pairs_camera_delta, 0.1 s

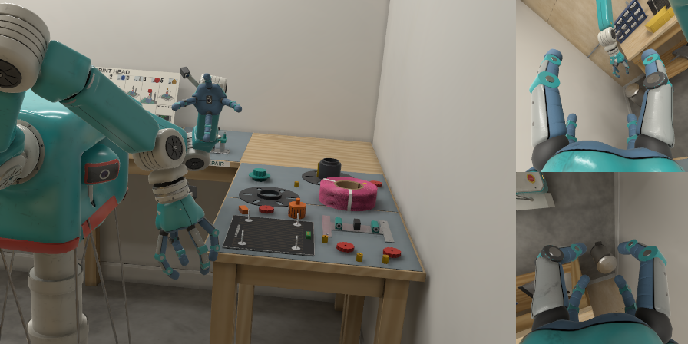R -115 163 1049, 25 94 23, 55 6 -84, 62, tips 0 -37 123, 38 0 123, 0 38 123, -38 0 123. L -118 -148 1365, 1 35 -94, -100 -2 -2, 126, tips 0 73 123, 73 0 123, 0 -73 123, -73 0 123. Base. Camera 1471, 6 -96 -28

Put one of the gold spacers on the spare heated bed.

R: position x=+1 y=+1 z=+0 rotation rx=+0.0 ry=+0.0 rz=+0.1 grip=+1 thumb thumb_x=+0 thumb_y=+0 thumb_z=+0 index index_x=+0 index_y=+0 index_z=+0 middle middle_x=+0 middle_y=+0 middle_z=+0 ring ring_x=+0 ring_y=+0 ring_z=+0 | L: position x=+1 y=+1 z=-1 | base forward=+22 left=+4 turn_left=-7.2
